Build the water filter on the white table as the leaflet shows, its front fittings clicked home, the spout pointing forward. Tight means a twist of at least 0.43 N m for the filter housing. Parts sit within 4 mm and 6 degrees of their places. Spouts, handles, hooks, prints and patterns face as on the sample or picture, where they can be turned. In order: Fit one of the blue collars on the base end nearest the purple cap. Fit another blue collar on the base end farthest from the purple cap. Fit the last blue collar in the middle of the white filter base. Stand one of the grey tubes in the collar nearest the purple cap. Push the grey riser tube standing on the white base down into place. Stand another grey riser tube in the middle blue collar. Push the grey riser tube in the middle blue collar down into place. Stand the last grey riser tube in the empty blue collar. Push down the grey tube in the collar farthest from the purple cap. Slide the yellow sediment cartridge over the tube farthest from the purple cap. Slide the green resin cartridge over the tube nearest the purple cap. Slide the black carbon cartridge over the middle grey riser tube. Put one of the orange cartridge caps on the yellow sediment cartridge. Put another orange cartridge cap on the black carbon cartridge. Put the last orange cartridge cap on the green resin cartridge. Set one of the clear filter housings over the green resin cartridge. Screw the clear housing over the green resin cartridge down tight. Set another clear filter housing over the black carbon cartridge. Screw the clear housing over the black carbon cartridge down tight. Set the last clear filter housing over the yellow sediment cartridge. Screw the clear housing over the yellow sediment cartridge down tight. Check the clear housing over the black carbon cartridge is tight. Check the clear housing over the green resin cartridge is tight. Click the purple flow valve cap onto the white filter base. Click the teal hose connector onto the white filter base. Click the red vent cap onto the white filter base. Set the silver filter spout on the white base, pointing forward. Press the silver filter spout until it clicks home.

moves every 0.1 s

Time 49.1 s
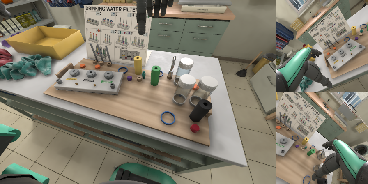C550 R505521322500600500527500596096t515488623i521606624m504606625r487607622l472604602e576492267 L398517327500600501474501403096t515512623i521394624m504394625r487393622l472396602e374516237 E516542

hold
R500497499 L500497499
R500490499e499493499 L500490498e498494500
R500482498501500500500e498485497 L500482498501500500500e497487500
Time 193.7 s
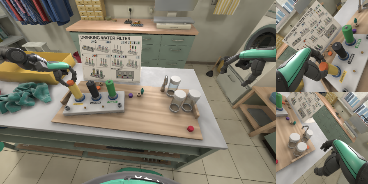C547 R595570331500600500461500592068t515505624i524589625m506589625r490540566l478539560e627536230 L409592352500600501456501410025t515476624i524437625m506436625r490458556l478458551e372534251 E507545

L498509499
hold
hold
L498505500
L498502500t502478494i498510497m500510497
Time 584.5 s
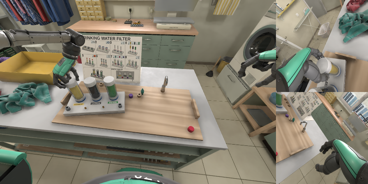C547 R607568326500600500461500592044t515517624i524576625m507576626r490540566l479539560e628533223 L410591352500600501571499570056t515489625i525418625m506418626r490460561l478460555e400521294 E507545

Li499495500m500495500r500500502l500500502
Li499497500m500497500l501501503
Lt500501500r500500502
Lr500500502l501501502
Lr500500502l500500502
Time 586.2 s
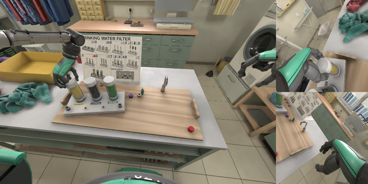C547 R607568326500600500461500592044t515517624i524576625m507576626r490540566l479539560e628533223 L410591352500600501571500570051t515486624i524421625m506420625r491460563l479461557e400521294 E507545

hold
Lr499500497l500500498
Lr499500497l500500498
Lt501483498i499509499m500509498r500500498
Lt500494500i500503500m500503500r500500501l500499500
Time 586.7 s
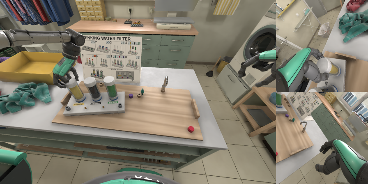C547 R607568326500600500461500592044t515517624i524576625m507576626r490540566l479539560e628533223 L410591352500600501571500570052t515487625i524420625m506420626r490460560l479460554e400521294 E507545

Lt500501500i500499500m500499500r501500502l500500501
L500500500t500501500i500499500m500499500
Lt500502500i500498500m500498500r500500501l501500501
Lt500502500i500498500m500498500
Lt500506500i500494500m500494500r500500501l500500501
Lt500504500i499496500m500495500r500500502l500500502
Lm500497500r499499503l500500503
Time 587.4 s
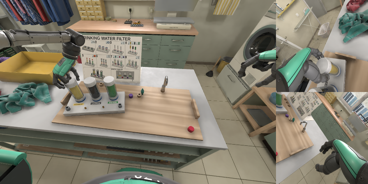C547 R607568326500600500461500592044t515517624i524576625m507576626r490540566l479539560e628533223 L410591352500600501571500570063t515492625i524414625m506414625r491460562l479460555e400521294 E507545

Lr499499503
Lr500500502
Lr500500502l500500501
L500499500t500498500i500503500m500503500l500501502
Lt500496500i500505500m500505500
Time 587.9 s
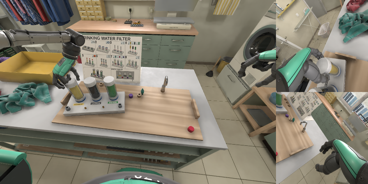C547 R607568326500600500461500592044t515517624i524576625m507576626r490540566l479539560e628533223 L410591352500600501571500570062t515492625i524416625m506415626r490460566l479461559e400521294 E507545

Lt500496500i500505500
Lt500496500i500505500m500505500
Lt500496500i500505500m500505500
Lt500496500i501500500m500505500
Lt500499500i500501500m500501500
Lt500492499i499504500m500504499r500500499l500500499
Lt501483498i499509499m500508498r500500497l501500497
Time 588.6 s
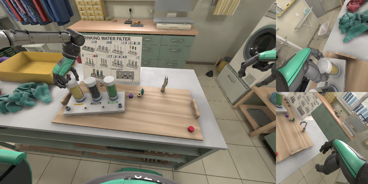C547 R607568326500600500461500592044t515517624i524576625m507576626r490540566l479539560e628533223 L410591352500600501571500570053t515488625i524420625m506420626r490460566l479461560e400521294 E507545

Lt501478496i499511498m500511497
Lr500500497
Lt502478496i499513498m500513497r500500497l501500497
hold
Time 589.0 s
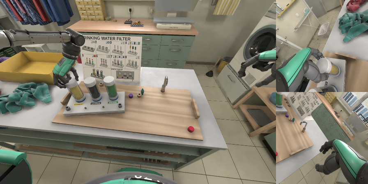C547 R607568326500600500461500592044t515517624i524576625m507576626r490540566l479539560e628533223 L410591352500600501571500570050t515486624i524421625m506420625r490460562l479461556e400521294 E507545

Lr500500497
Lr500500497l500500498
Lt501483498i499509499m500509498r500500498
Lt500494500i500503500m500503500r500500501l501500500
L500500500t500501500i500499500m500499500l500500501
Lt500501500i500499500m500499500
Lt500501500i500498500m500498500l500500501
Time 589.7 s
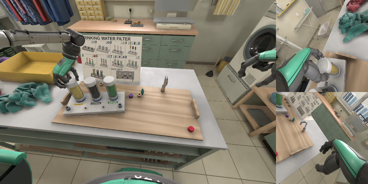C547 R607568326500600500461500592044t515517624i524576625m507576626r490540566l479539560e628533223 L410591352500600501571499570055t515488625i525419625m506418626r491460561l479461555e400521294 E507545

Lt500502500i500498500m500498500
Lt500505500i500494500m500495500r500500501
Li499495500r500500502l500500502
Li499497500l500500503
Lt500501500r500500502
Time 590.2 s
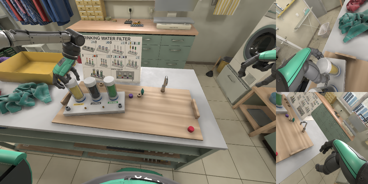C547 R607568326500600500461500592044t515517624i524576625m507576626r490540566l479539560e628533223 L410591352500600501571500570064t515493625i524414625m506414625r491460563l479461557e400521294 E507545

Lm501500500r500500502
Lr500500502l500500502
L500499500t500497500i500503500m500503500r499500503
Lt500495500i500505500m500505500
Li500505500m500505500
Lt500496500i500505500m500505500
Lt500496500i500505500m500505500
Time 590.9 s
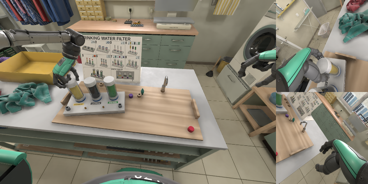C547 R607568326500600500461500592044t515517624i524576625m507576626r490540566l479539560e628533223 L410591352500600501571500570054t515488625i524420625m506419626r490460566l479461559e400521294 E507545

Lt500496500i500501500m500500499
Li500502500m500502499r500499499
Lt501487499i499505500m500506499r500500497l500500498
Lt501480497i499510499m500511498l501500497
Lt501479497i499511499m500511498r500500497
Lt501478496i499513498m500513497r500500497l501499497
Lr500500497
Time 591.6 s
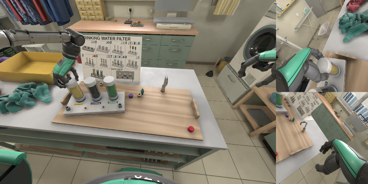C547 R607568326500600500461500592044t515517624i524576625m507576626r490540566l479539560e628533223 L410591352500600501571500570051t515486625i524421625m506420625r490460563l479461556e400521294 E507545

Lr500500497l500500498
Lr500499497l500500498
hold
Lt501483497i499509499m500509498r500500498
Lt500494500i500503500m500503500r500501501
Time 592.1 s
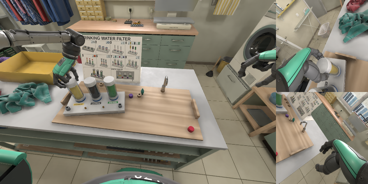C547 R607568326500600500461500592044t515517624i524576625m507576626r490540566l479539560e628533223 L410591352500600501571500570053t515487625i524420625m506420626r490461559l478460553e400521294 E507545

Lt500501500i500499500m500499500l500500501
L500500500t500501500i500499500m500499500
Lt500501500i500498500m500498500
Lt500502500i500498500m500498500
Lt500505500i500494500m500495500r500500501l501500501
Li500495500r500499503l500500502
Lr500499504l500500503
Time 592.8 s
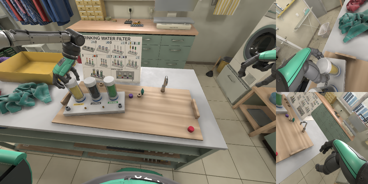C547 R607568326500600500461500592044t515517624i524576625m507576626r490540566l479539560e628533223 L410591352500600501571500570063t515492625i524414625m506414625r490460562l478460556e400521294 E507545

Lt500501500m500499500
Lr500500502
Lr500500502l501500502
Lt500498500i499503500m500503500r500500502l501501502
Lt500496500i499505500m500505500
Lt500496500m500505500
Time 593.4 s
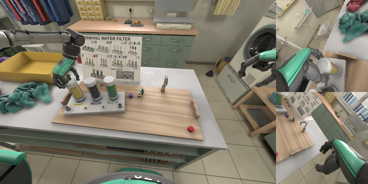C547 R607568326500600500461500592044t515517624i524576625m507576626r490540566l479539560e628533223 L410591352500600501571500570059t515491625i523417625m506417625r490460566l479461559e400521294 E507545

Lt500496500i500505500m500505500
Lt500496500i500505500m500505500
Lt500496500i500505500m500501500
L500499500t500498500i500501500m500502500
Lt500489499i500504500m500505499r500500498l500500499
Lt501481497i499508499m500510497r500500497l500500497
Lt501478496i499511498m500511497l501500497
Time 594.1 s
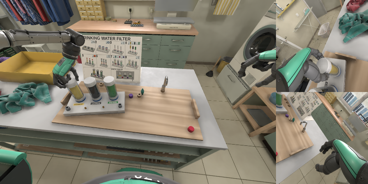C547 R607568326500600500461500592044t515517624i524576625m507576626r490540566l479539560e628533223 L410591352500600501571500570052t515487624i524420626m506420625r490460564l479461558e400521294 E507545

Lt502478496i499513498m500513497r500500497
Lr500500497l501499498
Lt501478496l501499498
Lr500500497l500500498
Ll500500498
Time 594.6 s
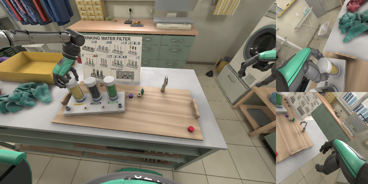C547 R607568326500600500461500592044t515517624i524576625m507576626r490540566l479539560e628533223 L410591352500600501571500570050t515486624i524421625m506421625r490460560l479460554e400521294 E507545

Lt501483498i499509499m500509498
Lt500494500i500503500m500503500r500500501l500499500
L500500500t500501500i500499500m500499500l501500501
Lt500501500i500499500m500499500
Lt500502500i500498500m500498500
Lt500502500i500498500m500498500
Lt500505500i500494500m500495500r500500501l500500501
Lt500504500i500495500r500500502l500501502
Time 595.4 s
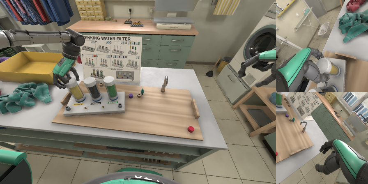C547 R607568326500600500461500592044t515517624i524576625m507576626r490540566l479539560e628533223 L410591352500600501571500570061t515491625i524416626m506416626r491460561l479460555e400521294 E507545

Lr500499504l500501502
Ll500501502
Lr500500502l500500502
Lr499500502l500500502
L500499500t500498500i500503500m500503500l500500503
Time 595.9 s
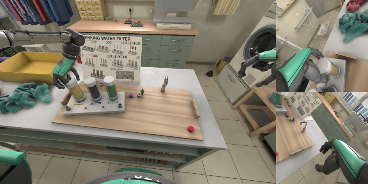C547 R607568326500600500461500592044t515517624i524576625m507576626r490540566l479539560e628533223 L410591352500600501571500570064t515493625i524414625m506414625r490460565l479461558e400521294 E507545

Lt500495500i500505500m500505500l500500502
Lm500505500
Lt500496500i500505500m500505500
Lt500496500i500505500m500505500
Lt500496500i500505500m500501500
Lt500497500i499502500m500502500
